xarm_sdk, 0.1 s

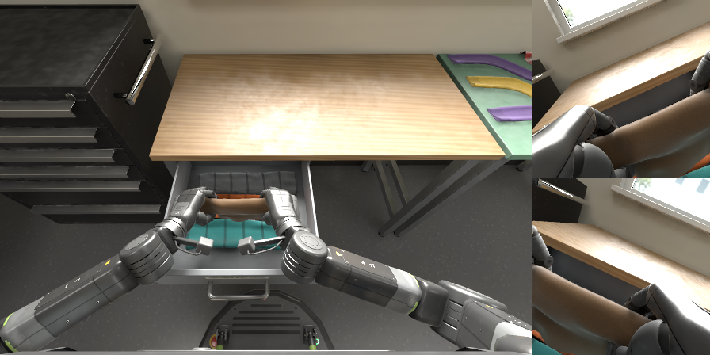R 382 5 753, 34 30 -89, 94 0 35, 19, tips 15 31 124, 21 64 125, 4 64 125, -12 62 122, -28 62 110. L 381 141 753, 34 -31 -89, -94 -1 -35, 17, tips 15 -32 123, 21 -63 125, 4 -65 124, -12 -61 122, -28 -63 109. Base. Head 0 52. Camera 105 1 1322, 55 0 -84, 0 -100 0
right.set_servo_cartesian([381.9, 5.2, 753.0, 158.5, -16.2, 96.2])
right.set_gripper_position(164)
right.move_thumb(15.0, 30.6, 124.2)
right.move_index(21.1, 64.5, 124.8)
right.move_middle(4.0, 63.7, 124.6)
right.move_ring(-12.3, 62.2, 122.0)
right.move_little(-28.2, 62.4, 109.7)
left.set_servo_cartesian([381.5, 141.3, 753.2, -158.3, -16.9, -96.2])
left.set_gripper_position(149)
left.move_thumb(14.7, -32.3, 122.9)
left.move_index(21.2, -63.3, 124.6)
left.move_middle(4.4, -65.0, 124.1)
left.move_ring(-12.3, -61.5, 122.1)
left.move_little(-27.7, -62.8, 109.5)
base.move(0.0, 0.0, 0.0)
head.move(0.0, 51.9)

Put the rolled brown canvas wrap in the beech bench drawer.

right.set_servo_cartesian([373.8, 4.7, 744.2, 162.1, -16.5, 95.2])
right.set_gripper_position(34)
right.move_thumb(16.2, 38.6, 122.2)
right.move_index(21.1, 59.5, 124.8)
right.move_middle(4.0, 63.4, 124.6)
right.move_ring(-12.1, 60.1, 121.3)
right.move_little(-27.7, 61.8, 109.6)
left.set_servo_cartesian([373.3, 140.9, 744.3, -162.0, -17.3, -95.1])
left.set_gripper_position(16)
left.move_thumb(15.7, -36.4, 121.9)
left.move_index(21.1, -61.3, 124.1)
left.move_middle(4.4, -64.9, 124.2)
left.move_ring(-12.3, -61.4, 122.1)
base.move(0.0, 0.1, 0.0)
head.move(-0.1, 51.9)
